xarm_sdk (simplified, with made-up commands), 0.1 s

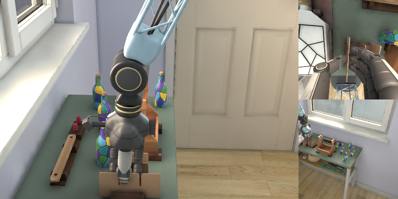R 706 78 82, 7 -8 -99, 3 -100 8, 5, tips 0 -15 176, 30 13 178, 0 13 178, -30 13 178. Base. Camera 605 906 670, 5 -90 -42, -100 -5 1
arm.set_servo_cartesian([706.1, 78.3, 82.1, 175.4, -3.8, 2.2])
arm.set_gripper_position(27)
arm.move_thumb(0.0, -14.9, 176.0)
arm.move_index(30.3, 13.2, 177.9)
arm.move_middle(0.0, 13.2, 177.9)
arm.move_ring(-30.3, 13.2, 177.9)
base.move(0.0, 0.0, 0.0)

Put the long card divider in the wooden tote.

arm.set_servo_cartesian([706.6, 77.9, 80.9, 175.5, -3.8, 2.2])
arm.set_gripper_position(0)
arm.move_thumb(0.0, -9.9, 176.0)
arm.move_index(30.3, 8.2, 177.9)
arm.move_middle(0.0, 8.2, 177.9)
arm.move_ring(-30.3, 8.2, 177.9)
base.move(0.1, 0.0, 0.0)
